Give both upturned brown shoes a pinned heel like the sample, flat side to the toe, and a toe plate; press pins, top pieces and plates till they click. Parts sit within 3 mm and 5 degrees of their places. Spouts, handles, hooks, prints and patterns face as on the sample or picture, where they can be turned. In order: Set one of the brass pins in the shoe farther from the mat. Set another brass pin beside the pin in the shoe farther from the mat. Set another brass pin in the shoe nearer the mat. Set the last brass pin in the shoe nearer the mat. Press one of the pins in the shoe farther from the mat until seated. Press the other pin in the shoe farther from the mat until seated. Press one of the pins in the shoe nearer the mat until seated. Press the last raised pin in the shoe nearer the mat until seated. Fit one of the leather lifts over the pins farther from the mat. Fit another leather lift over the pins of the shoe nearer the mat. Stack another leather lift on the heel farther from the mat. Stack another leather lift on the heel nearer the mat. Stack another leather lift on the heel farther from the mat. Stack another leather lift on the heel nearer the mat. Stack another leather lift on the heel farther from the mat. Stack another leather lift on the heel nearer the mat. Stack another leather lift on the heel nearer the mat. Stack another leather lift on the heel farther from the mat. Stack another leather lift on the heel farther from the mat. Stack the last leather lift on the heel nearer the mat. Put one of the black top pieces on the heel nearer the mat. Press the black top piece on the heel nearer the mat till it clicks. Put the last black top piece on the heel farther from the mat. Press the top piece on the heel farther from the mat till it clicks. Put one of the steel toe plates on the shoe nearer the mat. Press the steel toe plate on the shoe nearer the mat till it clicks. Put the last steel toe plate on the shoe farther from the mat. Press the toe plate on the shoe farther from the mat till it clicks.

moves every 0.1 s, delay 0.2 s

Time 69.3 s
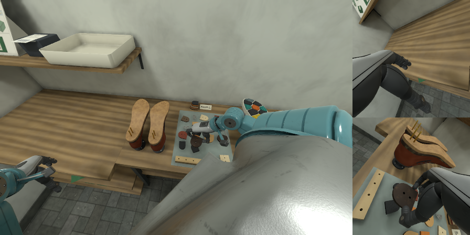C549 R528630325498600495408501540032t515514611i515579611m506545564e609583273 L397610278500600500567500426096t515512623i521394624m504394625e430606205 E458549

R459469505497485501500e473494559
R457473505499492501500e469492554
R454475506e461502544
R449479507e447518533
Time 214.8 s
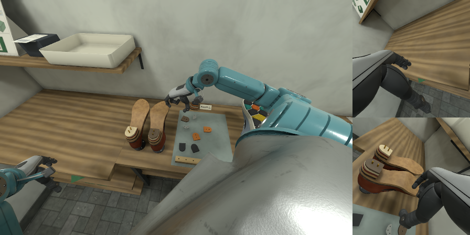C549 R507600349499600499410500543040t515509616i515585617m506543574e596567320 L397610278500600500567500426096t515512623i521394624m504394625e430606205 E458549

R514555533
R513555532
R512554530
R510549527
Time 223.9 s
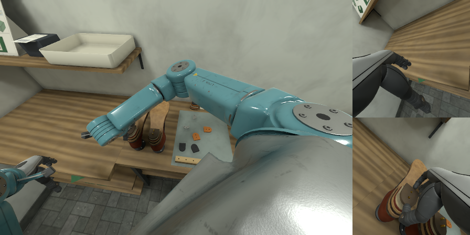C549 R450615327495599510511490599029t516518607i516579608m506545563e510551333 L397610278500600500567500426096t515512623i521394624m504394625e430606205 E458549

R500503500
hold
hold
Rt499507498i501491497
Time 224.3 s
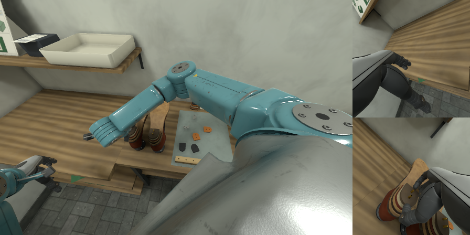C549 R450616327494599510509491599029t516518607i516579608m506545563e510552333 L397610278500600500567500426096t515512623i521394624m504394625e430606205 E458549

Rt500502499i501497499
Rt500499500i500500501
Ri500501502
Rt499498501i499502504
Rt499497502i499503505
Rt499493507i500506509m500499502
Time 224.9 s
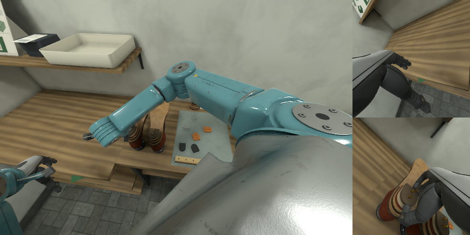C549 R450616327494599510509491599031t516517607i516579610m506545563e510552333 L397610278500600500567500426096t515512623i521394624m504394625e430606205 E458549

Rt499493509i500506509m500499505
Ri500503504m500500506
Ri500499499m500500506
R500499500m500500506
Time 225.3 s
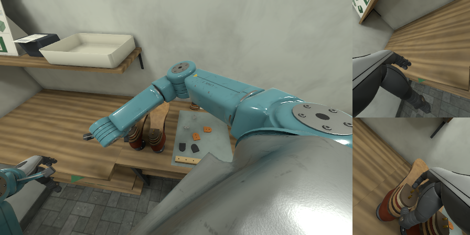C549 R450616327494599510509491599040t515510614i515586619m506544565e510552333 L397610278500600500567500426096t515512623i521394624m504394625e430606205 E458549

R500498500m500499505
R500497500
R500496500
R500493500
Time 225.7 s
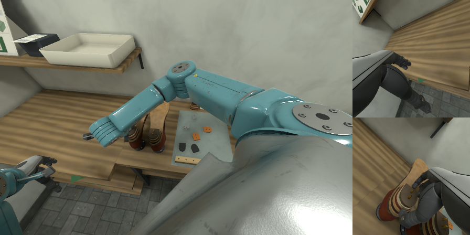C549 R450616327494599510509491599041t515509617i515585618m506544573e510552333 L397610278500600500567500426096t515512623i521394624m504394625e430606205 E458549

R500487500
R500483500
R500482500e499483502
R500483500e498478502
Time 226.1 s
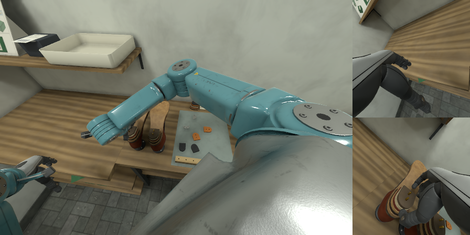C549 R450612327494599510509491599041t515508617i515585618m506544574e511550334 L397610278500600500567500426096t515512623i521394624m504394625e430606205 E458549

R500489500e499485501
Re500495500
hold
hold
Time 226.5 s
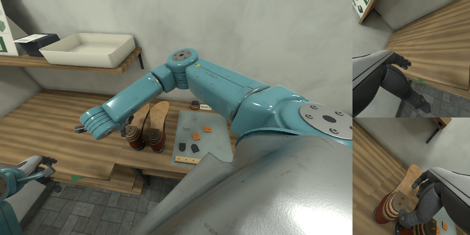C549 R450606327494599510509491599041t515508617i515585618m506544574e510543335 L397610278500600500567500426096t515512623i521394624m504394625e431606205 E458549

R510499505t500502497i500497496
R523497512t500505492i500495492
R536496519
R545495524t500507499i500494499m500500499e547491519
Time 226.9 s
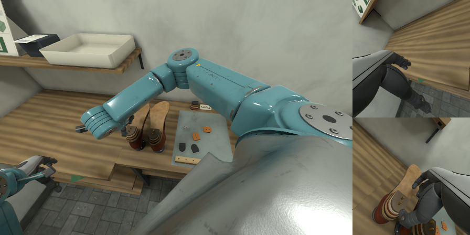C549 R453606329494599510509491599038t515510615i515583616m506544574e515543337 L397610278500600500567500426096t515512623i521394624m504394625e431606205 E458549

R551494527t500501498i500500498m500500501e556488518
R553493529i500501499e562489514
R554493529i500502498m500500501e565492508
R555494528e568495501
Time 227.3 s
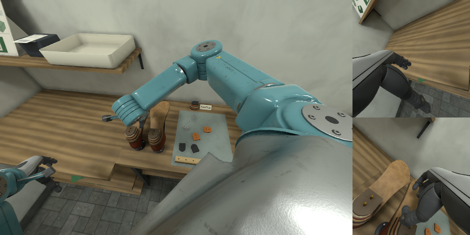C549 R470604338494599510509491599030t515516611i515578611m506544574e531540343 L397610278500600500567500426096t515512623i521394624m504394625e431606205 E458549

R556498526e569497494
R555503524500501500500e568499488
R551513517500503500500
R545522509500505500500
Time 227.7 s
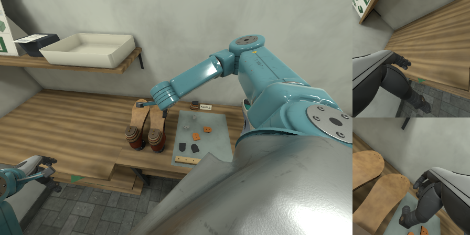C549 R494601350494599510509491599032t515514609i515580610m506544575e561537344 L397610278500600500567500426096t515512623i521394624m504394625e430606205 E458549

R534524502499512500500
R525525498498520500500
R521530494498528500500
R520536490498534501500e477514508
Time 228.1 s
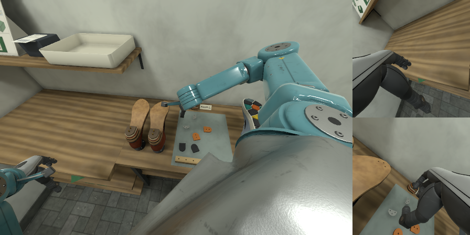C549 R514610354494599509522492597032t515514609i515580610m506544575e579542338 L397610278500600500567500426096t515512623i521394624m504394625e430606205 E458549

R521540488498537502500e476516507
R520539487499537502500
R516531489499530501500
R511523493499522501500
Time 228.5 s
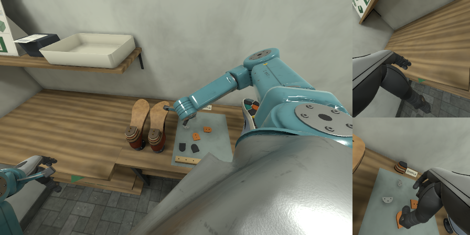C549 R523624350497600508561496579032t515514609i515580610m506544575e572547341 L397610278500600500567500426096t515512623i521394624m504394625e430606205 E458549

R509520494499518501500e500518496
R508519494499516501500e510531489
R508519494500516502500e516541482
R510520495500517502500e517543478
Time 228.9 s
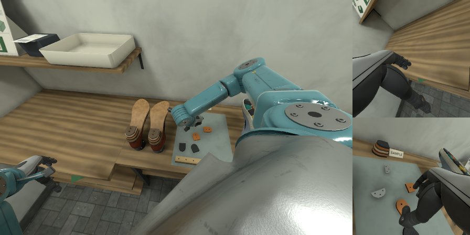C549 R528635347498600508586498551032t515514609i515580610m506544575e568554340 L397610278500600500567500426096t515512623i521394624m504394625e431606205 E458549

R510520494500517501500e514541475
R509521495500514501500e509533478
R508522495500510501500e506524483
R505515497e503514490
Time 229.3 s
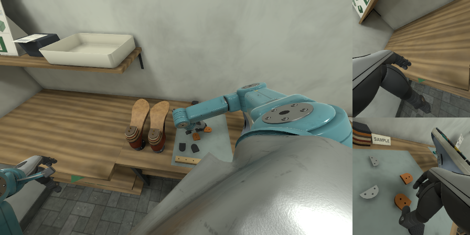C549 R532644344498600508596500528032t515514609i515580610m506544575e575572331 L397610278500600500567500426096t515512623i521394624m504394625e430606205 E458549

R502506499501501500500e501505496
R500500500
R500500499500500500500
hold
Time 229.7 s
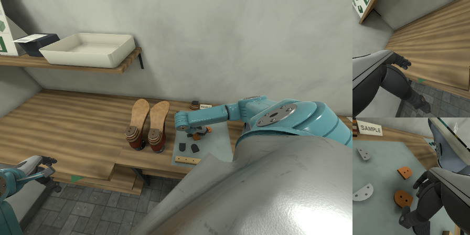C549 R535650343498600508598500519032t515514609i515580610m506544575e576579327 L397610278500600500567500426096t515512623i521394624m504394625e430606205 E458549

R500503500
R500506500
R500509500
R500510500
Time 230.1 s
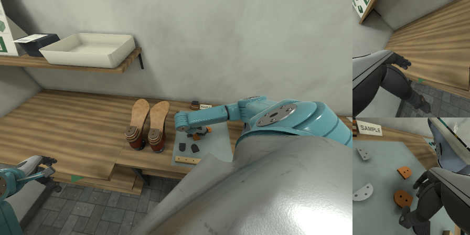C549 R535651343498600508598500519032t515514609i515580610m506544575e576579326 L397610278500600500567500426096t515512623i521394624m504394625e430606205 E458549

R500511500
R499510500
R500508500
R500505500
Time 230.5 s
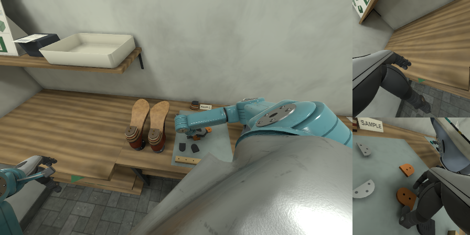C549 R535655343498600508598500519032t515514609i515580610m506544575e575581326 L397610278500600500567500426096t515512623i521394624m504394625e430606205 E458549

R500503500
hold
Rt501500501
hold
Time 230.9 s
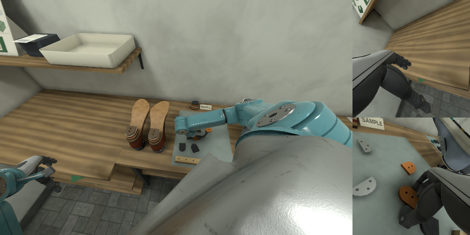C549 R534657343498600509598500519032t515514608i515580609m506544575e575582325 L397610278500600500567500426096t515512623i521394624m504394625e430606205 E458549

Rt501502499i500498498
R500504500t501505498i501495498
R500506500
R501505500t501504500i501495500
Rt501505500i500495500
hold
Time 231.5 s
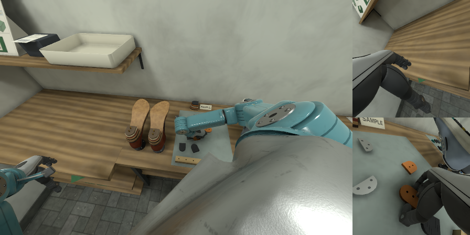C549 R534658343498600509598501519026t516518606i516576607m506544575e575582325 L397610278500600500567500426096t515512623i521394624m504394625e431606205 E458549

Rt500502500
Ri500498500m500500499
Rt500505499i501494499m500500497
R500502499t500509499i501492498
R500500499m500500497
R500497500t501510498i502490497m500500497
